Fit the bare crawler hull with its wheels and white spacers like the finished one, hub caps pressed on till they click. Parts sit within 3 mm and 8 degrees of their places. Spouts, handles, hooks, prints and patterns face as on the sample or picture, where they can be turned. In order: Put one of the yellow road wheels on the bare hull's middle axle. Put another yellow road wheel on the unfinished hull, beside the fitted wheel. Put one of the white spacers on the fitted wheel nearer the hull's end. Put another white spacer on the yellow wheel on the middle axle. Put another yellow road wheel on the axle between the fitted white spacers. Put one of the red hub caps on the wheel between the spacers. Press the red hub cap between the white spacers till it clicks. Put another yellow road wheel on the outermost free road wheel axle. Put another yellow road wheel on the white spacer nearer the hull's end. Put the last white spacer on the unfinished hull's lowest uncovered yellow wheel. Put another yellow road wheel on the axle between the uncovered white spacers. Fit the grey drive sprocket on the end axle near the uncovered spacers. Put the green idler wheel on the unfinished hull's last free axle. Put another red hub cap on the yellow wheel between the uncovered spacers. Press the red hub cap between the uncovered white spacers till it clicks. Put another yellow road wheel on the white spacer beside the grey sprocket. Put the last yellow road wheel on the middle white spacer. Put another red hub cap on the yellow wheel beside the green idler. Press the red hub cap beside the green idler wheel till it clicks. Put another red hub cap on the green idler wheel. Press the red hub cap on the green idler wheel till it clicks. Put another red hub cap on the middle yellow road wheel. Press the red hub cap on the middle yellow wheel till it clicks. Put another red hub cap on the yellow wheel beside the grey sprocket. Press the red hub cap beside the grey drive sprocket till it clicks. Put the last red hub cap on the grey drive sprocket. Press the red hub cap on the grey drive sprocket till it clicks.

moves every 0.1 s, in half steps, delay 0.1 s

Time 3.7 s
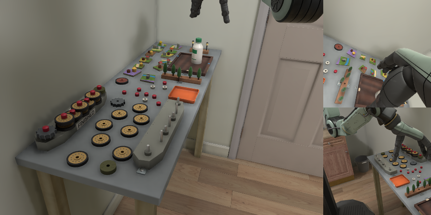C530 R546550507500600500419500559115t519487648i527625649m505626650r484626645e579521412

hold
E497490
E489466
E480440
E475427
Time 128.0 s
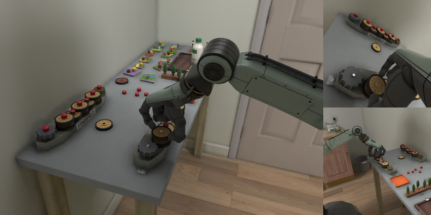C530 R505603391501600500427500568030t521523630i522589631m508554576r487551567e610560348

Rt499499502r500499501
Rt498499502
R500500500t497499503i500501501
hold
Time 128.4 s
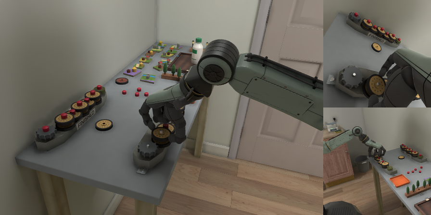C530 R505604391500600500427500568032t520521632i522590631m508554576r487551568e611560348

R500500500t500499502i499501502
R500492500t500498504i499502504
R500484500t500499502i499502505m500499504r500499503
R498480501t500499500m500499508r500499506
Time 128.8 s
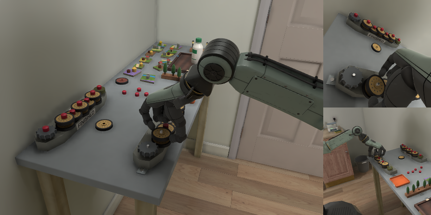C530 R505603391500600500427500568035t519519636i521593634m508554576r487551568e611560348

R494478505500504500500t501500498m500498509r500498508
R478472514500510500500t502500499m500500507r500499507
R459470522500516500500m500500506r500499505
R439480535500524500500r500500503
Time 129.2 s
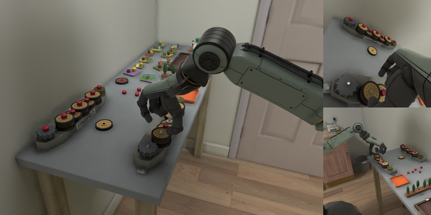C530 R500596394500600500432500573035t520519635i520594637m508552587r487549578e603560350

R425492543500530500500r500500502
R420498546500534500500
R418500548500534500500
R418506548501532502500
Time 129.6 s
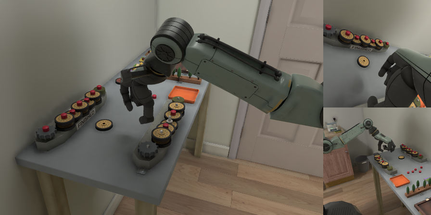C530 R485596403500600499449501586035t521519635i520594637m508552589r487549579e587558355

R423514547503532500500
R431524541502530499500
R437532536500526500500
R451534528501520502500
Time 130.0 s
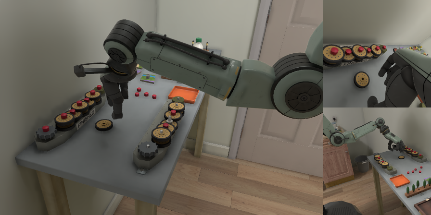C530 R468600412501600499470501596035t521519635i520594637m508552589r487549579e566551361

R467530519501514502500
R484520512501508502500
R494508505
hold
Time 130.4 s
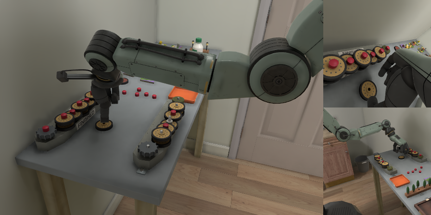C530 R462605416501600500480500598035t521519635i520594637m508552589r487549579e555545364

hold
R500504500
R501522502
R501542502
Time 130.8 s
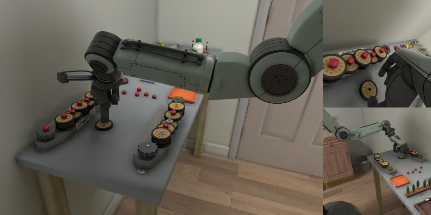C530 R462606416500600500480500598035t521519635i520594637m508552589r487549579e555545364

R501546502
R500538500t500501497i500499497
R500528500t501505493i501495493
R500520500
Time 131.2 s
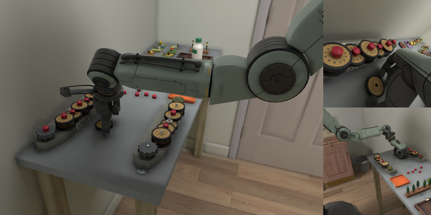C530 R462615417500600500480500598034t521520634i521593635m508552589r487549579e554545364

Ri501495497
R500508497t500499503i500499501
Rt499501503i500497501m500500498r500500498
Rt500503502i501495500m500500496r500500496
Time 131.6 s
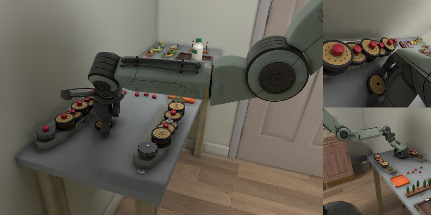C530 R461616417500600500480500598029t521523630i522590631m508552589r487549579e554545364

hold
Rt501504499i501494498m500500496r500500496
R504504499m500500496r500500497
R504496499
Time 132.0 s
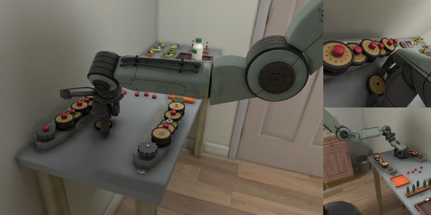C530 R462616417500600500480500598029t521523630i522590631m508552584r487549574e554545364

R506486498500498500500m500500496r500501497
R510476497500494500500
R525462497500486500500m500500496r500501497
R538454494500480500500m500500496r500501497
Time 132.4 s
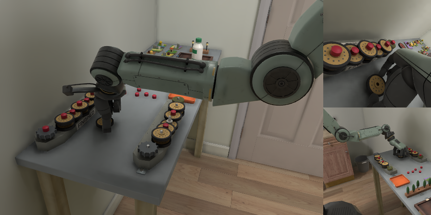C530 R463612416500600500476500597029t522523631i522589631m508552580r487550571e556546364

R548450492500474500500
R556448491500470500500m500501498r500501498
R560452491500468500500
R565462490499468498500r500501499
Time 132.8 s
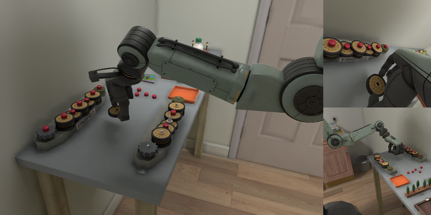C530 R476600414499600500454499589029t522523631i522589631m508553576r487551568e575555361

R565478490499466498500
R565492490500466500500
R565498490500466500500
R565500490499466498500
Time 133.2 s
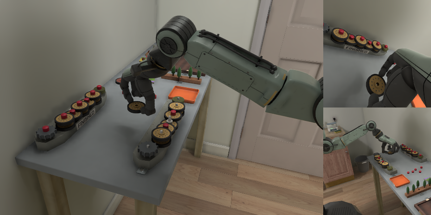C530 R489597412500600500435499576029t522523631i522589631m508553576r487551568e587558358

R565500490499466498500
R563502491500466500500
R558502492500468500500
R553504491500472500500
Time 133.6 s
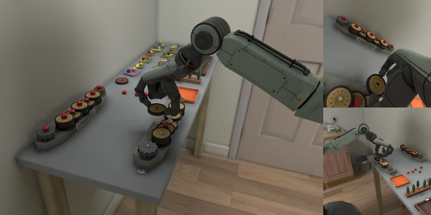C530 R503597410500600501418499557029t522523631i522589631m508553576r487551568e600560353

R538508494499480498500
R522512496499490498500
R509510498499496498500
hold
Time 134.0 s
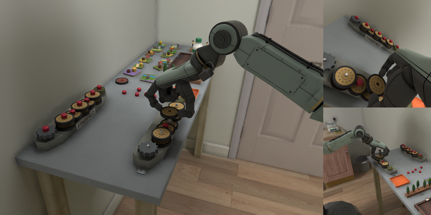C530 R510599409500600500411500545029t522523631i522589631m508553576r487551568e607560349

hold
hold
R501502502
hold
R501508502
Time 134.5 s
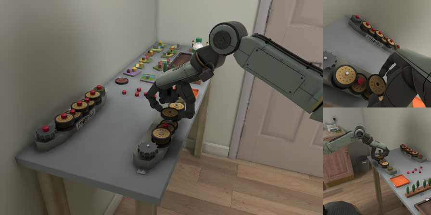C530 R510599409500600500411500545029t522523631i522589631m508553576r487551568e606560349

R501512502
R500514500
R500514500
R500512500
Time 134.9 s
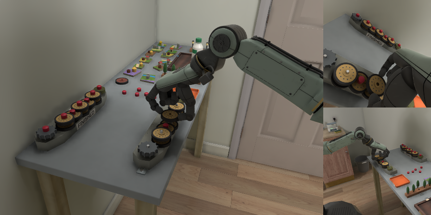C530 R510601409500600500411500545029t522523631i522589631m508553576r487551568e607560349

R500510500t500504499i500497500
R500508500t500501500i500499500
R500506500t500500501i500501500
Rt499499502
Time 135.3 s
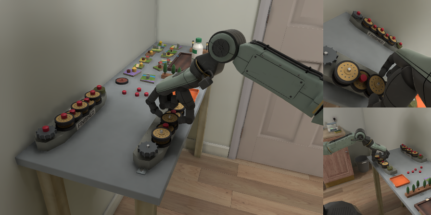C530 R510604409500600500411500545030t521523631i522590631m508553576r487551568e607560349

Rt498499502i500501501
Rt497499503i500501502
hold
Rt501499502
